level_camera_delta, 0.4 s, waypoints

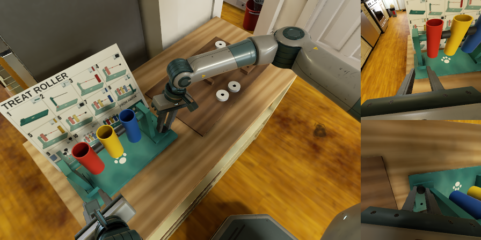R -63 702 418, -25 96 -15, -81 -29 -51, 28. L -244 635 134, -53 67 51, 69 0 72, 40. Base. Camera 1623, 0 84 54, 100 0 0

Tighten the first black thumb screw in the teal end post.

R499501499471603484496 L500500500 B500500500
